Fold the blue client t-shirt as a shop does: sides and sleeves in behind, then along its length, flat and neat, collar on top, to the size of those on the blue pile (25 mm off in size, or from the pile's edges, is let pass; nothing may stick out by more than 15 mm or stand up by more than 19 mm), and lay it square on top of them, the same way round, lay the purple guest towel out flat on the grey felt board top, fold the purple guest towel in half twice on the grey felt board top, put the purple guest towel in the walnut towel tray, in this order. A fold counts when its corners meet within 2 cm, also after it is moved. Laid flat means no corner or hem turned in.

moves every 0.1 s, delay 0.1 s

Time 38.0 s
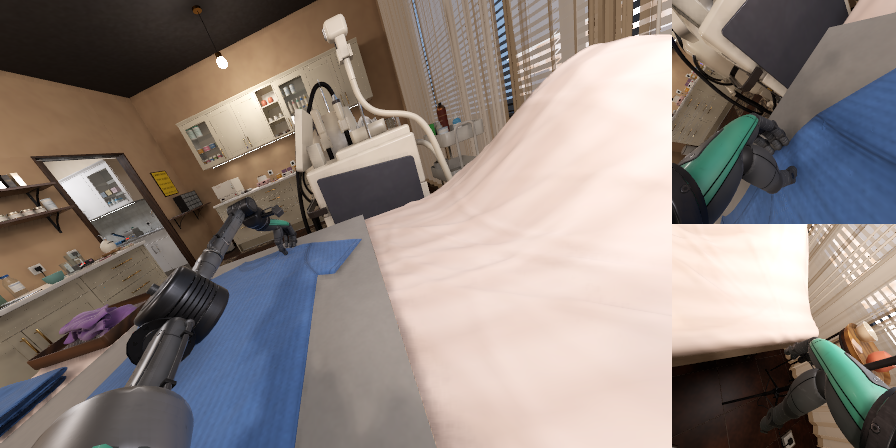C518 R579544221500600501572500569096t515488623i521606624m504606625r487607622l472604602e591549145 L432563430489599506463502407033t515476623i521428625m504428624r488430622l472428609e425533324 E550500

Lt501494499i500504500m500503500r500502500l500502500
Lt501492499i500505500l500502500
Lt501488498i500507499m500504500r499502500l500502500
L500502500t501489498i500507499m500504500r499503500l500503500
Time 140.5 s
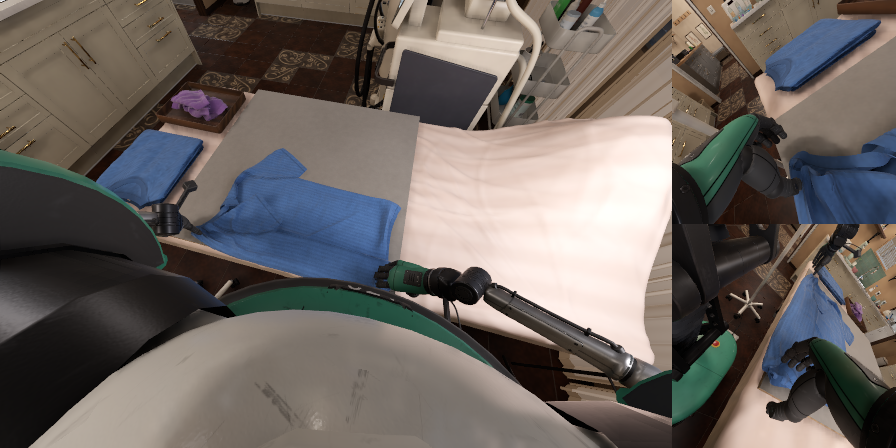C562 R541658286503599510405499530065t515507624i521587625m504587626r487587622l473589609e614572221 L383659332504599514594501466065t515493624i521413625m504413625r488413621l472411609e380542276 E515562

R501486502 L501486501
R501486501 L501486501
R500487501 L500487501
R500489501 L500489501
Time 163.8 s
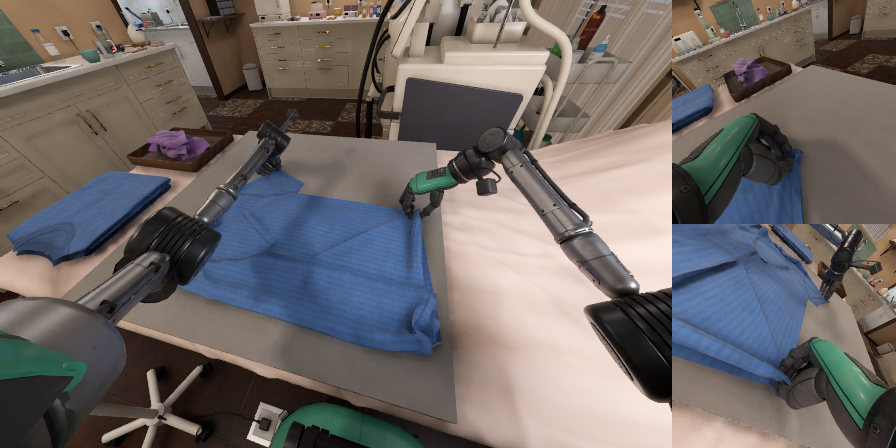C547 R547603356497600501406497533011t515536623i521562625m504562625r487562622l473564609e582568269 L443604417510593536587510451011t515465624i521440625m504439625r488443621l472437609e436566304 E515535

R505503499t500487501i500507500m500507500r500505500l500505500 L497501501t500506500i500495500m500495500r500487501l500495500
R505503499t500491501i500503500m500503500r500501500l500501500 L497501501t500500499i500501500m500501500r500494501l501500500
R505503499500500499500t500487501i500508500m500507500r500506500l500506500 L497501502t500505500i500495500m500495500r500490501l500495500
R504503499t500490501i500505500m499504500r500502500l500502500 L497501502t500501500i500499500m500499500r499495501l500499500
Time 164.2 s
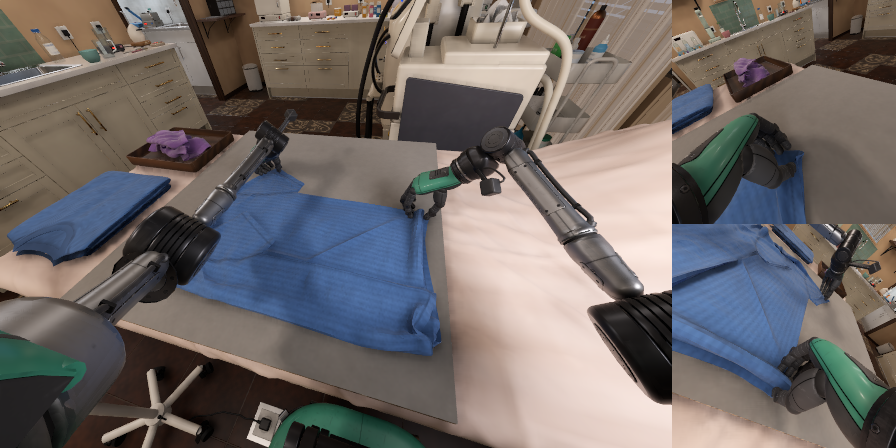C547 R548603355497600501406497533025t515527624i521567625m504568625r487566622l473568609e583568268 L442604417510593536587510451020t515471624i521435626m504435626r488433621l472433609e436566304 E515535

R505503499t500488500i500508500m499507500r500506500l500506500 L497501502t500506501i500494500m500494500r499490501l500494500
R505503499t500491500i500505500r500503500l500503500 L497501502t500501500i499500500m500499500r499496501l500499500
R504503499t500489500i500507500m500506500r500505500l500505500 L497501501t500506500i500495500m500495500r500491501l500495500
R503503500t500491500i500506500m500506500r500504500l500504500 L498500501t500501500i500500499m500501500r500498500l500501500
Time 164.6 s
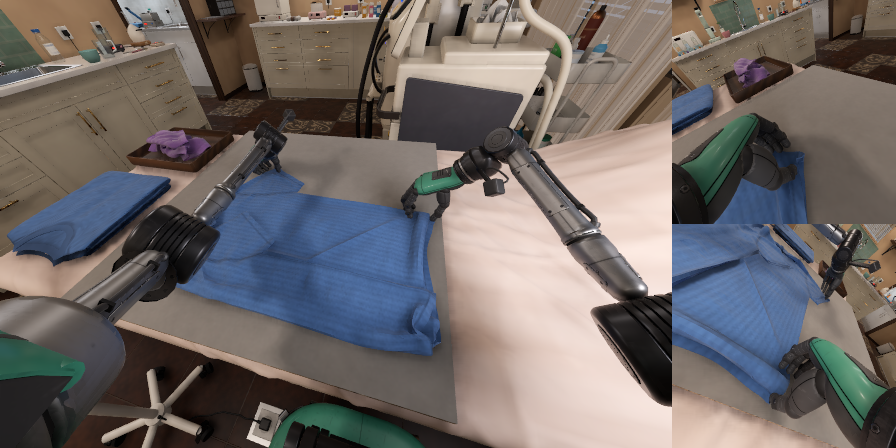C547 R550603355498600501406498533041t515518624i521574625m503575625r487571622l472573609e583568268 L441604417510593536587510451028t515475625i521431626m504431626r487426622l473429609e436565305 E515535

R503503500t500492499i500506499m501506499r500504500l500505500 L498501501t500507500i500495500m500495500r500494500l500495500
R503503499t500492499i500507499m501506499r500505500l500505500 L498500501t499503500i500499500m500499500r500502500l500499500
R503503499t500494500m500505500 L498500501t499508499i500494500m500494499r500499500l500494500
R503502499t500505501i500498501m500499501r500498500l500497500 Lt499504500i500499500m500499500r500505500l500499500
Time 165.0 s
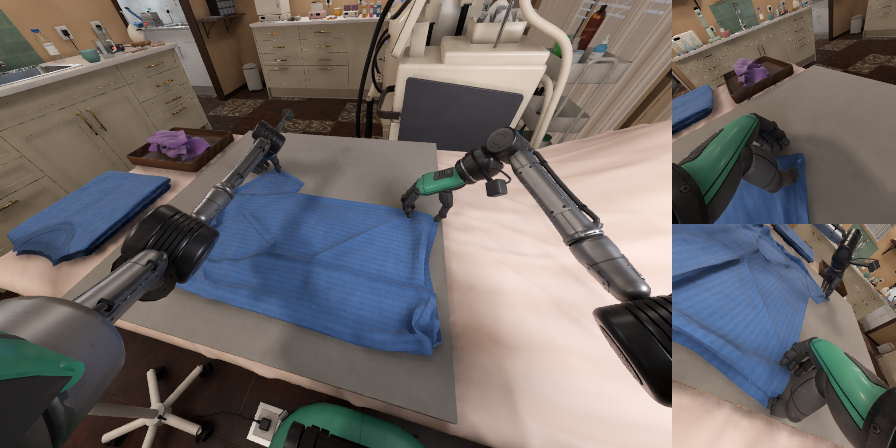C547 R551604355498600501406498533054t515512623i521580624m504581624r487577622l472579609e584568268 L440604418510593536587510451036t516479624i521428625m504428626r487422622l472425610e436565305 E515535

R502500499t500512500i500492501m500496501 L499499500t499509500i500495500m500495500r500498500l500495500
R501498498t501517499i500489500m500494500 L499496499t499506500i500498500m500498500r500500499l500498500
R501494498t501512499i500493500 L498492498t499507500i500496500m500496500r500497500l500496500
R501489498i500496500m500496500r500497500l500498500 L498488497t500502500m500498500
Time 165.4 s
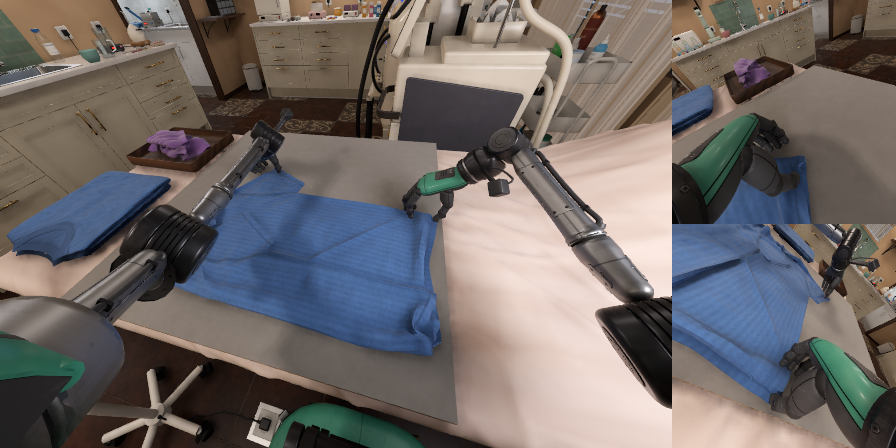C547 R551603354498600500406498533041t515522624i521576625m504579625r487575622l472576609e584568267 L439603417510593536587510451047t515486624i521424625m504424625r487423622l472421610e435565304 E515535

R500486498t500499500i500499500m500498500r500499500l500499500 L499486496t500498500i500498500m500498500r500498500
R499486499t499492501i500504500m500501500r500503500l500503500 L499486495
R500487499t499487501i500507500m500504500r500507500l500507500 L500488496i500499500m500499500
R500489499t499494501i500502500m500499500r500501500l500502500 L500490497
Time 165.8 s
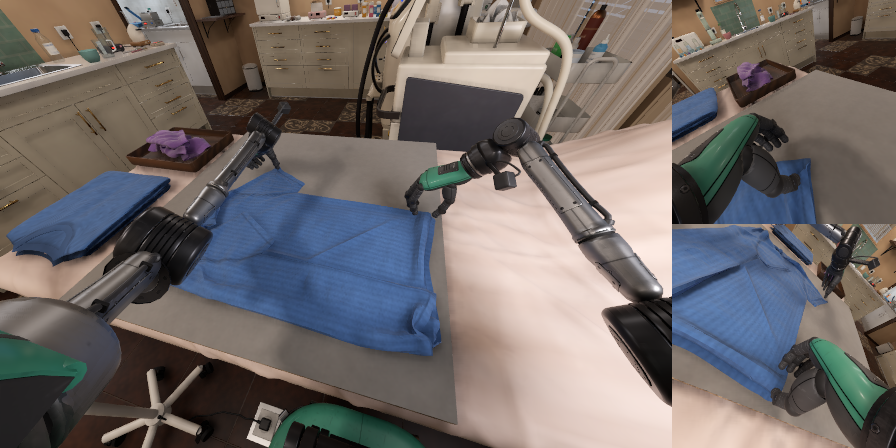C547 R551598353498600501406498533035t516525623i521573625m504576625r487574622l472576610e585567267 L439598416510593536587510451050t515487624i521422625m504421625r487421621l472419610e433565304 E515535

R500492499t500493500i500504500m500503500r500504500l500504500 L500492497
R500494500i500503500 L500494498
R500496500t500496500 L500496499
hold
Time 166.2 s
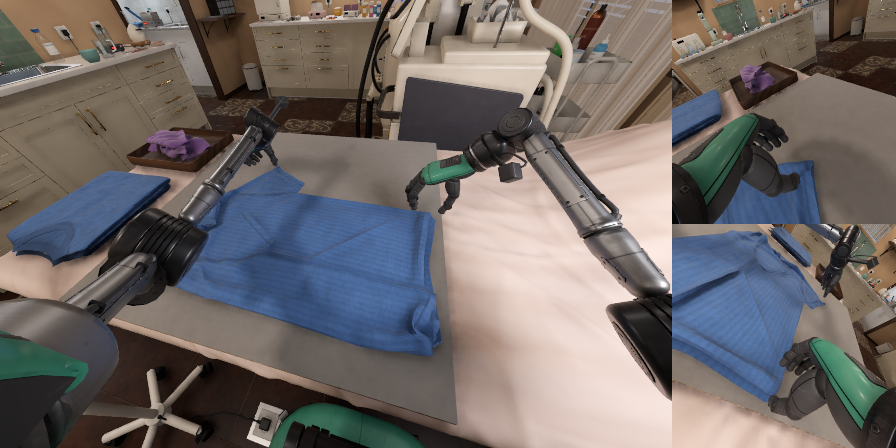C547 R551595353498600501406498533050t515515624i521579625m504580625r487580622l472582610e586566267 L438595415510593536587510451050t515486624i521421625m504421625r487421621l472419610e431565303 E515535

Rr500501500
hold
Rt500501500m500499500r500499500 Lt500499500
R499499498r500499500 L499498499499501500500
R499497496t500502500i500499500 L497494498499504501500i500501500m500501500r500501500l500499500
R499495493t500503500r500498500l500498500 L494489495498507503500t500496500i500502500l500501500
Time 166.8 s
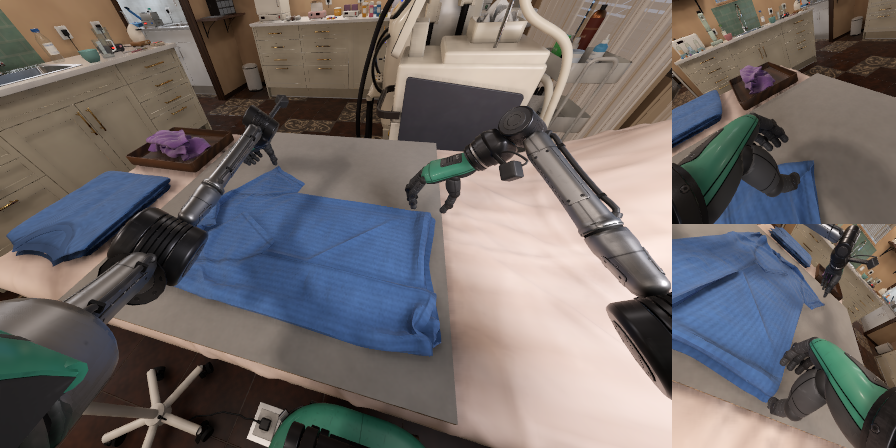C547 R551594353498600501406498533052t515513624i521580625m504580625r487580622l472583610e586566267 L438594415510593536587509451050t515486624i521421625m504421625r487421621l472419610e431565303 E515535

R498494490t500501500r500499500 L492485493497509504500t500499500i500501500l500500499
R496493487r500496500l500496500 L490482489496512504500t500498500i500501500m500501500r500502500l500503500
R496493486t500505500i500497500m500499500r500495500l500495500 L487480486496514505500t500494500i500503500m500502500r500504500l500504500e472498492
R496493485t500503500m500497500r500497500l500499500 L484481482495515506500t500497500m500503500r500503500l500503500
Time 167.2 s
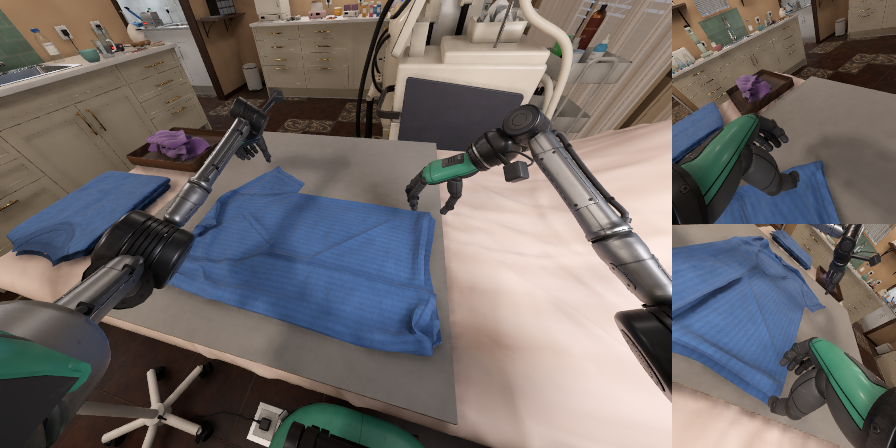C547 R550592349498600501406498533050t515515624i521579625m504580625r487579622l472580610e588568265 L435588412510595531579511440046t515484624i521422625m504422625r487422621l472420609e425565302 E515535

R496495485t500504500i500495500m500496500r500496500l500497500 L483482480495515506500t500497500m500502500r500504500l500503500
R496495485t500504500i500496500m500496500r500496500l500497500 L483485478495515505500t500501500r500501500l501500500
R495497485i500495500m500496500r500495500e508503491 L483488476495515505500t500499500i500501500r500503500l500503500
R496498485t500504500i500496500m500496500r500496500l501496500 L482492476496515505500t500495499i500504499m500502499
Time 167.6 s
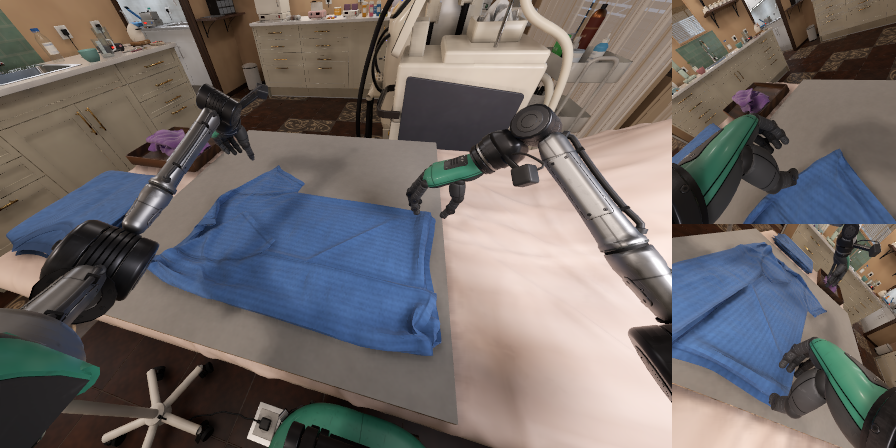C547 R549590343498600501406498533041t515519624i521574625m504576625r487573622l472576610e591570261 L429581403507597523563513424040t515480624i521425625m504425625r487426621l472424609e413564297 E515535

R496500486t500504500i500496500m500496500r500497500l501496500 L482496476497516505500t500498500i500503500m500503500l500502500
R496501487t500504500i500496500m500496500r500497500l500496500 L483499475498516504500t500499500i500501500m500501500r500501500l500501500
R496500489500500501500t500504500i500496500m500496500r500497500l500496500 L484500475499516503500t500502501
R496501489t500504500i500496500m500496500r500497500l500497500 L483500474500516502500t500501500r500501500l500501500
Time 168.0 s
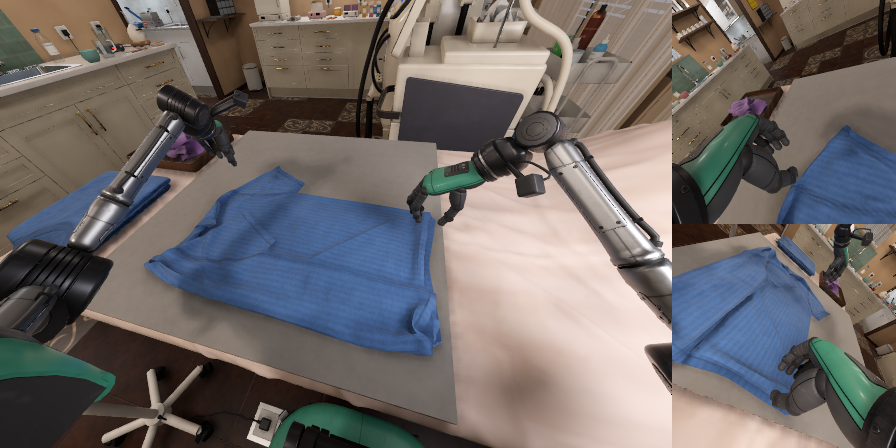C547 R547590337498600501406498533031t515524624i521569625m504571625r487568622l473571610e594572257 L421579393504598517543514411035t515478624i521428625m504427625r487428621l472426609e400564287 E515535

R496502490500500501500t500504500i500496500m500496500r500497500l500497500 L483500472500516502500t500495500i500503500m500502500r500502500l500502500
R496504490t500504500i500497500m500496500l500497500 L483499471500515502500t500497500m500503500
R496504491t500502499i500499500m500500501 L484500472500514502500i500501500m500501500
R497504491t499500500m500500501r500499500 L486500473500514501500e477481467
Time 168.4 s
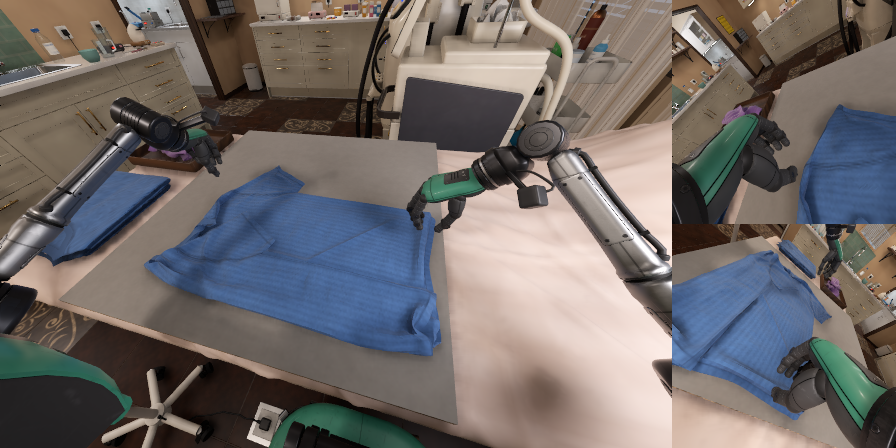C547 R545591333497600501406497533021t515529624i521564625m504566625r487565622l472567610e595574254 L414579382504598517522516404031t515475624i521430625m504428625r487430621l472428609e386558274 E515535

R497505491500500501500r500498500l500498500 L487499473500514501500t500499500i500500501m500500501r500501500l500501500e489504471
R497505491t500505499i500498499m500498499r500496500l500497500 L485500471500514502500t500494499i500503500m500502500l500502500e498524471
R496506491t500503500i500497500m500495499 L481501467500514503500t500499500m500504500r500501500
R496507490t500501500i500500501m500499499r500497500l500497500 L479501463500515503500t500498499i500503499m500502499r500501500
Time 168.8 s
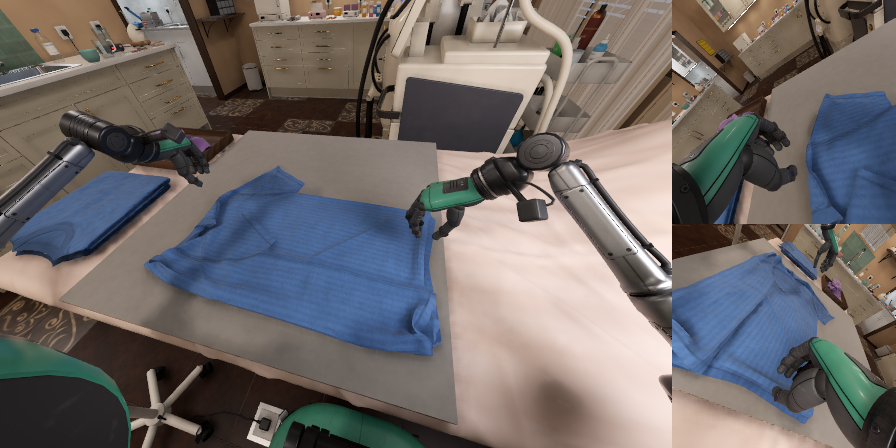C547 R544593330496600501406496533019t515530624i521564625m504565626r487562622l472564610e596576251 L409579370505598517501517401029t515474624i521430626m504429626r487431621l472429609e380558260 E515535

R496508490t500504499i500498500m500498500 L479501463500514502500t500501501i500501500m500501500
R496506492t500502500i500497500m500497500 L481501467500513502500t500499500r500501500l500501500
R497505494500500501500t500503501i500496500 L486501474499510502500t500495499i500503500m500502500
R498504496t500499500i500499500m500501500 L490501482499507501500t500500499i500499500m500501500
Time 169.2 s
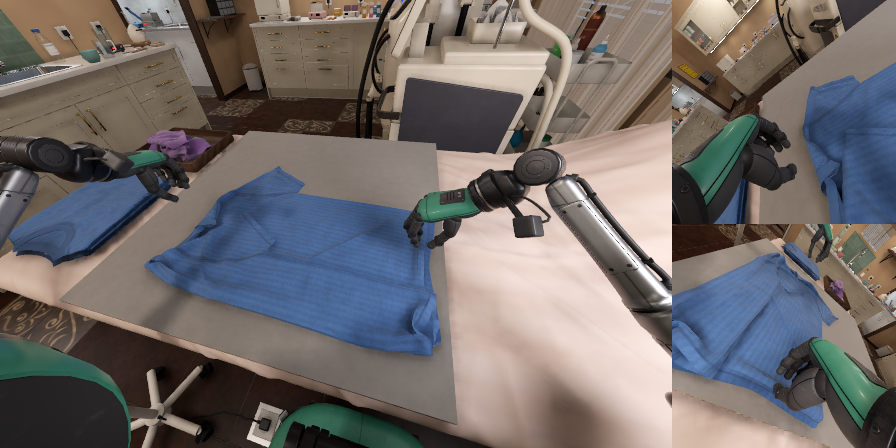C547 R542596326496600501406496533012t515534623i521561625m504562625r487560622l472562610e597579248 L400579356505598518481518404026t515473624i521433625m504431625r487432621l472430609e382569248 E515535

R499502498t501505499i500496499m500499500 L495501490t500502500i500499500m500502500
R500501499t500499500i500499500m500500501 L498501496499501500500t500503501i500499500
Rt500504499i500498499m500499499
Rt500508498i500496499m500498499
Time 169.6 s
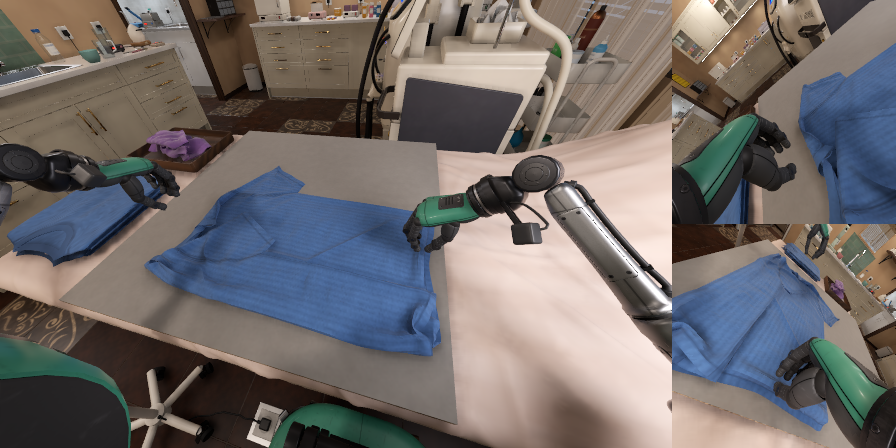C547 R542597325495600501406495533007t516537624i521558625m504560625r487559622l472561610e597579247 L398579351505598517474518405025t515473624i521433625m504433625r487433621l472431609e383572245 E515535

Rt501513496i500494498m500497499
L501502501
R500501500t499492502i500504501m500500501 L503505502501500500500
R500502500 L506508504
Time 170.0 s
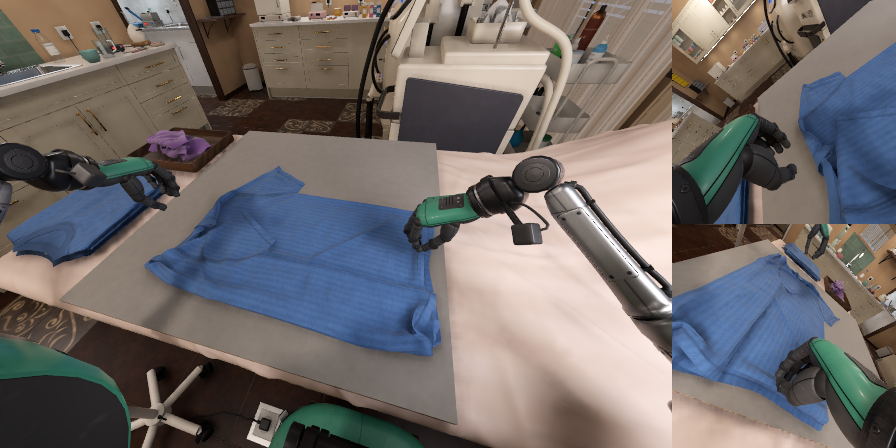C547 R542597325495600501406495533000t516545621i521554624m504558624r487559622l472561610e597579247 L398580351505599516474517405025t515473624i521433625m504433625r487433621l472431609e383572245 E515535

R499503500i500503501 L509511505501500501500
R499504500t500497501 L511514507
R499504500 L513517507502500501500
R500504500 L513517508503499502500
